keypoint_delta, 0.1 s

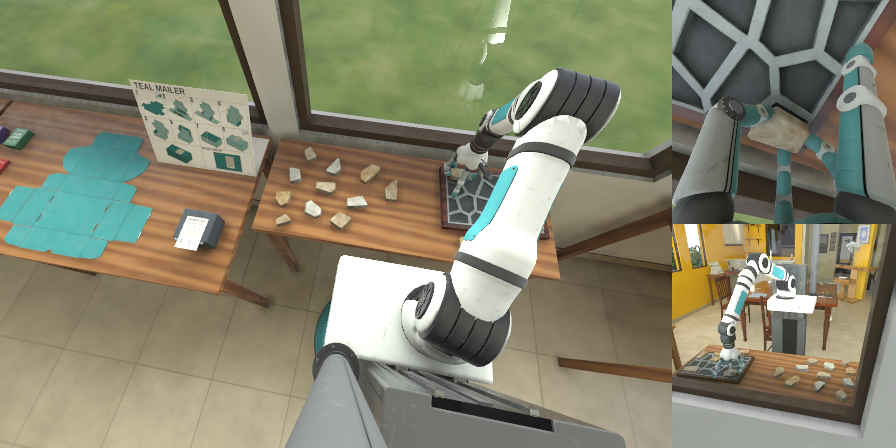R 469 842 567, 0 100 0, -79 0 62, 50, tips 0 -34 146, 99 -32 140, 20 28 146, -18 25 146, -92 -30 144. Base. Camera 894, 0 92 39, 100 0 0

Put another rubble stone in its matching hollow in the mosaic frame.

R500501500488499509512499491t500517493i500500500m489486493r510489494l500500500 B500500500
